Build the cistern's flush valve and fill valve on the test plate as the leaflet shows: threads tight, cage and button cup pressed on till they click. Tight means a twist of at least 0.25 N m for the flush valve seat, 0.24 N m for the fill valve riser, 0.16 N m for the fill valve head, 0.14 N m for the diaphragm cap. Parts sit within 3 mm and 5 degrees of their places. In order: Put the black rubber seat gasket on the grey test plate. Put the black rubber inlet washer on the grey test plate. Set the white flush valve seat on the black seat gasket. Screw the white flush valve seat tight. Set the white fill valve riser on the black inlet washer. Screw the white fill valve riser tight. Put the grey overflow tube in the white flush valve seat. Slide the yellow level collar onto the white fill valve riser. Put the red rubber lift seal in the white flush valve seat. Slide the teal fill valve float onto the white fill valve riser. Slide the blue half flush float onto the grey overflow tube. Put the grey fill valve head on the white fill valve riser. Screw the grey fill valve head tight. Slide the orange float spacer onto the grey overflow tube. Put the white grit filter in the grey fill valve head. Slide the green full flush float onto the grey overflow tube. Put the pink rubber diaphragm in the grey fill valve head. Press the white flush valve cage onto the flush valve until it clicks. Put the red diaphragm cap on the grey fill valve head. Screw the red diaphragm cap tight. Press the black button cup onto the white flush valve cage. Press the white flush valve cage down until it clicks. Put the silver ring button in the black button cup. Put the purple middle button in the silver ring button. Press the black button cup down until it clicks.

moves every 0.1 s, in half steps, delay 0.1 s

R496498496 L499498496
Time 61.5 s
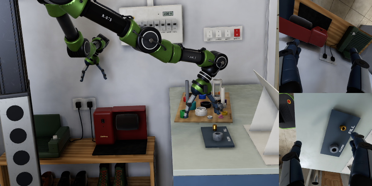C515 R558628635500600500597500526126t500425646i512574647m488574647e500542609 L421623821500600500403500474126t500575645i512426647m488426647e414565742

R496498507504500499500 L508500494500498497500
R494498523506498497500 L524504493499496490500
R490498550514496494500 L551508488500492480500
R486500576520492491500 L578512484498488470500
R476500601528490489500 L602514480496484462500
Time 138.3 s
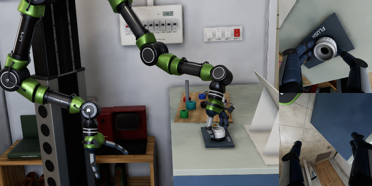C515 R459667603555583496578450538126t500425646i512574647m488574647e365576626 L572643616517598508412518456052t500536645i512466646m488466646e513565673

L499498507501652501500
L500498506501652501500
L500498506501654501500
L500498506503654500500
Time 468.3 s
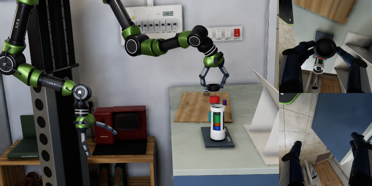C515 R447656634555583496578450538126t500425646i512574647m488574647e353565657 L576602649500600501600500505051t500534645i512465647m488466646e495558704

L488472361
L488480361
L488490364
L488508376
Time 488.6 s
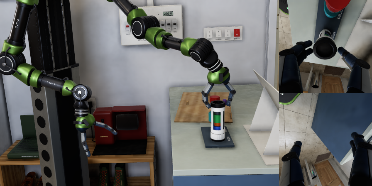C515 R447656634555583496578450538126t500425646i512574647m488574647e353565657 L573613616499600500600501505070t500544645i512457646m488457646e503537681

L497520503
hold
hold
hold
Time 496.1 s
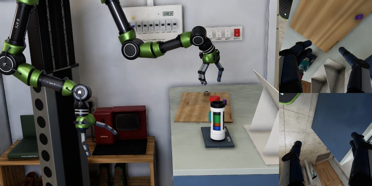C515 R447656634555583496578450538126t500425646i512574647m488574647e353565657 L583609707500600499590500543071t500545646i512456646m488457646e487568729

L513518646501482499500
L513518646501484499500
L513518646501486499500
L513520648501488499500
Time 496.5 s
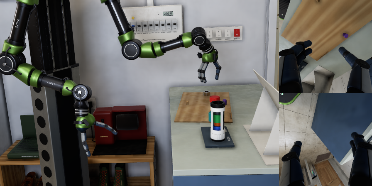C515 R447656634555583496578450538126t500425646i512574647m488574647e353565657 L586612733500600499585500552071t500545646i512456646m488457646e486569735

L513522646
L513522646
L513524646
L513524646
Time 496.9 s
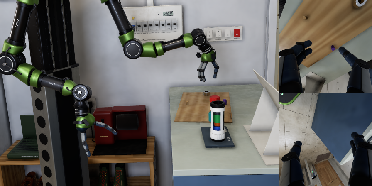C515 R447656634555583496578450538126t500425646i512574647m488574647e353565657 L588616756500600499584500554071t500545646i512456646m488457646e487569741

L513528646
L515530644
L513538643
L512544639
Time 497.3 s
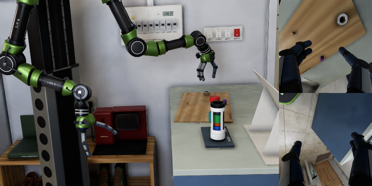C515 R447656634555583496578450538126t500425646i512574647m488574647e353565657 L591621775500600499584500554071t500545646i512456646m488457646e492567747

L509554624
L507560603
L505562569
L502556538
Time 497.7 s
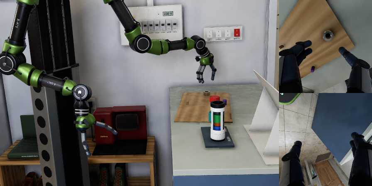C515 R447656634555583496578450538126t500425646i512574647m488574647e353565657 L593631794500600499584500554071t500545646i512456646m488457646e497563754

L499538516
hold
hold
hold
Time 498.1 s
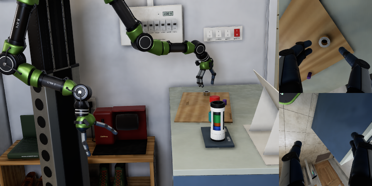C515 R447656634555583496578450538126t500425646i512574647m488574647e353565657 L593635795501600500584500554071t500545646i512456646m488457646e498562755

hold
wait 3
L497500497
hold
hold
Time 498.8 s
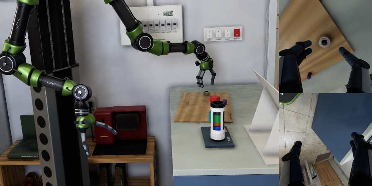C515 R447656634555583496578450538126t500425646i512574647m488574647e353565657 L593636795501600500584500554071t500545646i512456646m488457646e498562755

L497498497
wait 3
L497504497t500496500i500505500m500505500
L497514497
L496530496500498503500t500495500i500505500m500505500
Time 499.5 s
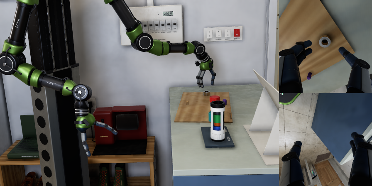C515 R447656634555583496578450538126t500425646i512574647m488574647e353565657 L593637794501600500584500554066t500542646i512459646m488459646e498562755

L497542497t500495500i500505500m500505500
L497552497t500495500i500505500m500505500
L497552497500500500500t500496499i500503500m500503500
L497536497t500485497i500511499m500511499
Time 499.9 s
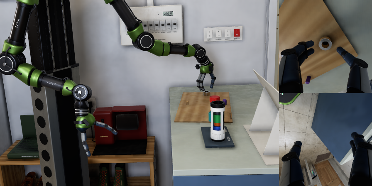C515 R447656634555583496578450538126t500425646i512574647m488574647e353565657 L593643794499600500583501555056t500537646i512464646m488464646e501561756

Lt500495499i500504500m500504500
L496506499t500502500i500499500m500499500
Li500496500
Lt500505501i500497500
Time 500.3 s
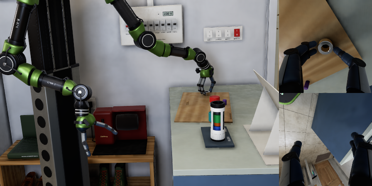C515 R447656634555583496578450538126t500425646i512574647m488574647e353565657 L593647794499600500584501555050t500534645i512467646m488467646e502560756

hold
Lt500496500i500504500m500504500
Lt500495500i500505500
Lt500495500m500505500
Lt500495500i500505500m500505500
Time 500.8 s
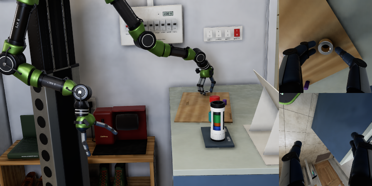C515 R447656634555583496578450538126t500425646i512574647m488574647e353565657 L593647794499600500584501555045t500532645i512470646m488469646e502560756

Lt500495500i500505500m500505500
Lt500496500m500505500
Lt500496500i500504500m500505500
Lt500496500i500504500m500504500
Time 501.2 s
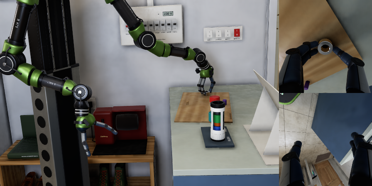C515 R447656634555583496578450538126t500425646i512574647m488574647e353565657 L593647794499600500584501555036t500527645i512473646m488474646e502560756

Lt500501500i500499500m500505500
Lt500498500i500501500m500501500
Lt500494498i500504499m500503499
Lt500491498i500506499m500504499
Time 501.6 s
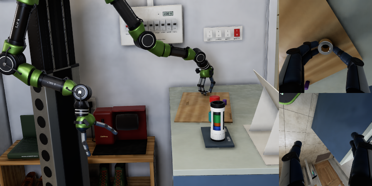C515 R447656634555583496578450538126t500425646i512574647m488574647e353565657 L593647794499600500584501555035t500527645i512474647m488475647e502560756

L497496500t500494498i500504499m500504499
L497480500t500494499i500505499m500505499
L497464497
L497444486i500506499
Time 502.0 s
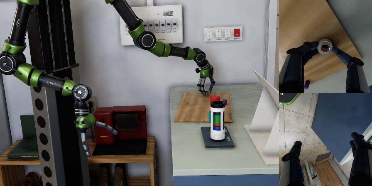C515 R447656634555583496578450538126t500425646i512574647m488574647e353565657 L593645794500600500584500555033t500526645i512474647m488475647e501561756

L496432467500504500500
L491426435500506500500t500493498
L487426405500508500500m500506498
L485432381500508500500t500492498i500506498
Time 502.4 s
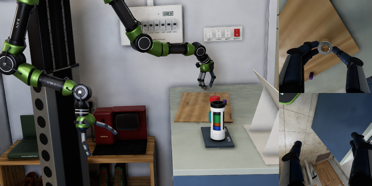C515 R447656634555583496578450538126t500425646i512574647m488574647e353565657 L592633783500600500585500552033t500525645i512474647m488476646e496564752

L485436367500508500500i500507498m500507498
L484444360500508500500
L482448359499510501500t500492498
L482452359499510501500
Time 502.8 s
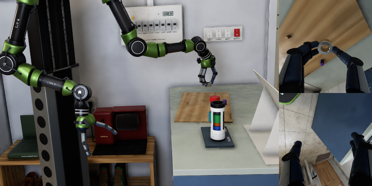C515 R447656634555583496578450538126t500425646i512574647m488574647e353565657 L590625765500600501587500549033t500525645i512475646m488476646e489568744

L484452357499512501500
L484454357500512500500
L482456356500512500500
L482458356500512500500
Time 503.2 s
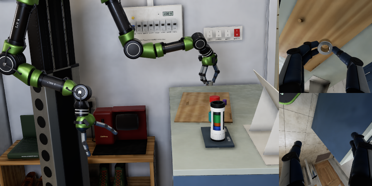C515 R447656634555583496578450538126t500425646i512574647m488574647e353565657 L588618742500600501590500543033t500525645i512475646m488476646e486569738

L482458356497512500500
L482458356497512500500
L482460356499512501500
L482460356499512501500
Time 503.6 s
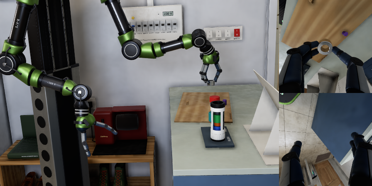C515 R447656634555583496578450538126t500425646i512574647m488574647e353565657 L586612719500600500593500537033t500525645i512475646m488476646e486569733

L482462356499512501500
L484460354500512500500
L481462354500514500500
L482462353499514499500
